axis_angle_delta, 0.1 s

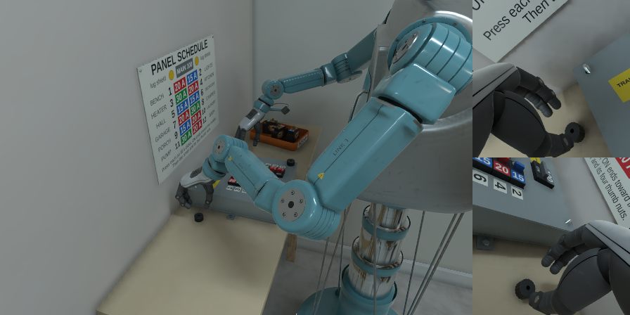R 484 -200 51, 3 -2 -100, 64 77 1, 36, tips 15 21 125, 24 72 125, 7 72 125. L 512 175 51, 2 -3 -100, -98 -19 -1, 36, tips 15 -21 124, 24 -72 125, 6 -72 126. Base. Camera 137 806 631, 32 -80 -51, -94 -35 -3

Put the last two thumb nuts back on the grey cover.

right position: 0.0 0.0 -0.4; gripper: 3.6; thumb: 0.0 0.0 0.0; index: 0.1 0.0 0.0; middle: 0.0 0.1 -0.1
left position: 0.0 0.1 -0.4; gripper: 3.6; thumb: 0.1 0.0 0.0; index: 0.0 0.0 0.0
base: 0.0 0.0 0.0
